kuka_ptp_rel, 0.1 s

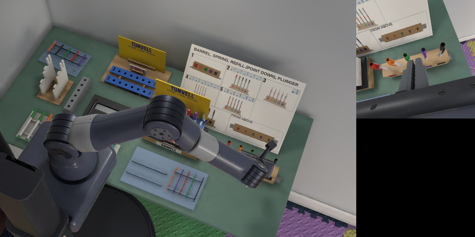R joints 78 58 67 49 58 73, 322 -536 179, 65 2 -76, 3 -100 0, 3. Torso joints 572. Base. Camera -488 -543 1689, 48 17 -86, 41 -91 4

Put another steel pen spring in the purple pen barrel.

PTP_REL {A1 -0.72, A2 0.65, A3 -1.38, A4 -0.20, A5 0.04, A6 1.12}
GRIP(0.0)
